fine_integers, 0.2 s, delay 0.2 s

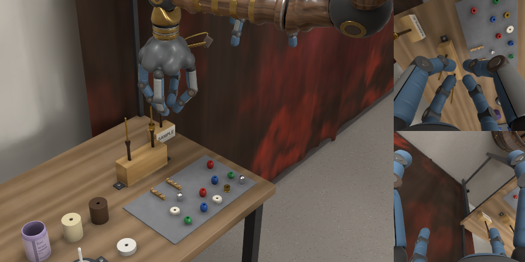R 660 -231 277, 0 0 -100, 0 100 0, 195, tips 0 -110 179, 109 0 179, 0 109 179, -109 0 179. L 621 155 202, 1 0 -100, -86 -51 -1, 25, tips 0 22 179, 22 0 178, 0 -22 179, -22 0 179. Camera -237 864 852, 61 -57 -55, -68 -73 0
65969,-23077,27730,-1,-31384,0,19540,0,-10960,17892,10936,2,17900,1,10940,17898,-10937,2,17900,62078,15483,20201,-27266,15474,-65,2472,0,2227,17901,2172,35,17842,-5,-2205,17868,-2167,42,17895

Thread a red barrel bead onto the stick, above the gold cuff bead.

65891,-23080,27788,-6,-31406,19,19540,0,-10956,17894,10935,2,17900,1,10935,17900,-10935,2,17900,54553,13196,15022,-28008,14240,47,2494,0,2258,17925,2149,35,17826,-5,-2181,17851,-2180,41,17894
